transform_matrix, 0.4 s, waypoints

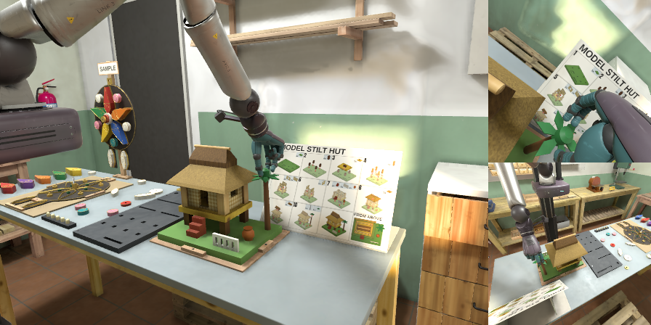R 597 -245 200, 2 -1 -100, 100 0 2, 42, tips 15 18 124, 24 75 125, 6 75 125, -10 41 61, -21 39 55. Base. Camera -244 -718 455, 82 53 -23, 54 -84 -4
matrix: 0.003 1.000 0.019 0.597 1.000 -0.002 -0.015 -0.245 -0.015 0.019 -1.000 0.200; gripper: 0.042; thumb: 0.015 0.018 0.124; index: 0.024 0.075 0.125; middle: 0.006 0.075 0.125; ring: -0.010 0.041 0.061; little: -0.021 0.039 0.055
base: 0.000 0.000 0.000

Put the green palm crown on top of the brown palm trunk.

matrix: 0.003 1.000 0.019 0.611 1.000 -0.003 -0.015 -0.245 -0.015 0.019 -1.000 0.229; middle: 0.006 0.076 0.125; ring: -0.010 0.041 0.064; little: -0.021 0.039 0.057
